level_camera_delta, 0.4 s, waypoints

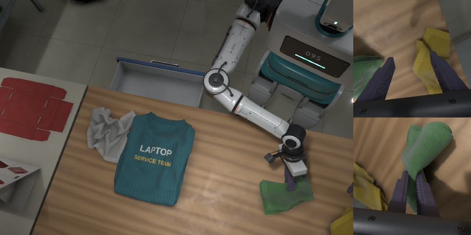R 301 1158 130, 10 87 -49, -17 50 85, 15. L 521 1098 85, 2 99 -14, 82 -9 -56, 68. Base. Camera 2072, -10 94 33, 99 10 0

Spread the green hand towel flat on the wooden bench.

R492438492499499501493 L501500501 B500500500
